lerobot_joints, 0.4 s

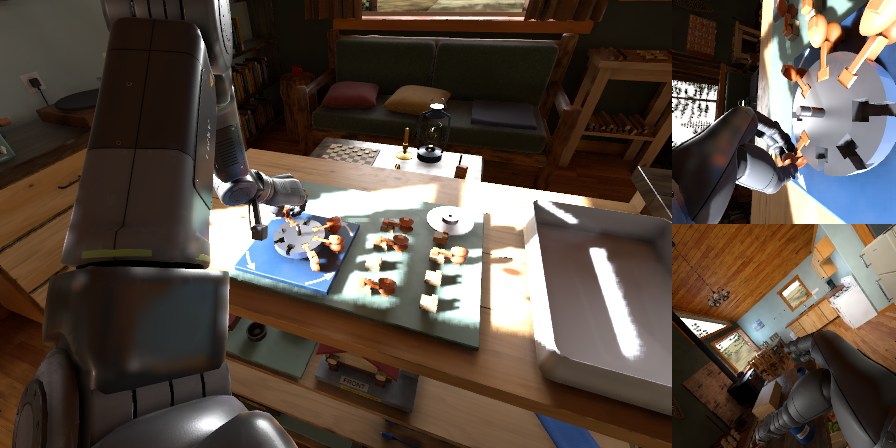R joints 30 132 24 130 -118 77 -21, 362 -353 601, 100 3 -9, 5 -97 23, 96, tips 15 -12 123, 21 106 124, 4 106 125, -13 107 122, -28 104 102. L joints -36 143 -45 104 117 37 -12, 384 622 60, 18 50 -84, -95 32 -2, 12, tips 15 -32 124, 24 -59 126, 7 -59 126, -10 -43 56, -22 -41 51. Torso joints 274. Base. Head 49 38. Camera 75 66 534, 49 59 -64, 75 -66 -4
{"right_j1.pos": 29.7, "right_j2.pos": 132.3, "right_j3.pos": 23.5, "right_j4.pos": 130.1, "right_j5.pos": -118.0, "right_j6.pos": 77.3, "right_j7.pos": -20.6, "right_grip.pos": 100, "right_thumb_x.pos": 14.9, "right_thumb_y.pos": -12.0, "right_thumb_z.pos": 123.1, "right_index_x.pos": 21.1, "right_index_y.pos": 105.7, "right_index_z.pos": 124.2, "right_middle_x.pos": 3.9, "right_middle_y.pos": 106.3, "right_middle_z.pos": 125.3, "right_ring_x.pos": -12.5, "right_ring_y.pos": 106.7, "right_ring_z.pos": 121.6, "right_little_x.pos": -28.2, "right_little_y.pos": 104.4, "right_little_z.pos": 102.2, "left_j1.pos": -36.5, "left_j2.pos": 142.6, "left_j3.pos": -44.6, "left_j4.pos": 103.5, "left_j5.pos": 117.0, "left_j6.pos": 37.5, "left_j7.pos": -11.7, "left_grip.pos": 12, "left_thumb_x.pos": 15.1, "left_thumb_y.pos": -32.1, "left_thumb_z.pos": 124.5, "left_index_x.pos": 23.6, "left_index_y.pos": -59.1, "left_index_z.pos": 125.6, "left_middle_x.pos": 6.6, "left_middle_y.pos": -58.8, "left_middle_z.pos": 125.5, "left_ring_x.pos": -9.9, "left_ring_y.pos": -43.1, "left_ring_z.pos": 55.8, "left_little_x.pos": -21.7, "left_little_y.pos": -41.4, "left_little_z.pos": 51.0, "t1.pos": 273.6, "forward.pos": 0.0, "left.pos": 0.0, "turn_left.pos": 0.0, "pan.pos": 48.6, "tilt.pos": 37.6}

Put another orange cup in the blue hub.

{"right_j1.pos": 29.8, "right_j2.pos": 132.3, "right_j3.pos": 23.5, "right_j4.pos": 130.1, "right_j5.pos": -118.0, "right_j6.pos": 77.3, "right_j7.pos": -20.7, "right_grip.pos": 100, "right_thumb_x.pos": 14.9, "right_thumb_y.pos": -12.0, "right_thumb_z.pos": 123.1, "right_index_x.pos": 21.1, "right_index_y.pos": 105.6, "right_index_z.pos": 124.3, "right_middle_x.pos": 3.9, "right_middle_y.pos": 106.3, "right_middle_z.pos": 125.3, "right_ring_x.pos": -12.6, "right_ring_y.pos": 106.7, "right_ring_z.pos": 121.6, "right_little_x.pos": -28.2, "right_little_y.pos": 104.3, "right_little_z.pos": 102.2, "left_j1.pos": -32.8, "left_j2.pos": 144.4, "left_j3.pos": -46.1, "left_j4.pos": 104.8, "left_j5.pos": 114.4, "left_j6.pos": 35.8, "left_j7.pos": -9.2, "left_grip.pos": 33, "left_thumb_x.pos": 15.1, "left_thumb_y.pos": -22.8, "left_thumb_z.pos": 124.4, "left_index_x.pos": 23.7, "left_index_y.pos": -69.7, "left_index_z.pos": 125.6, "left_middle_x.pos": 6.9, "left_middle_y.pos": -69.5, "left_middle_z.pos": 125.6, "left_ring_x.pos": -9.9, "left_ring_y.pos": -41.1, "left_ring_z.pos": 61.8, "left_little_x.pos": -21.7, "left_little_y.pos": -39.4, "left_little_z.pos": 56.0, "t1.pos": 273.6, "forward.pos": 0.0, "left.pos": 0.0, "turn_left.pos": 0.0, "pan.pos": 48.5, "tilt.pos": 37.6}
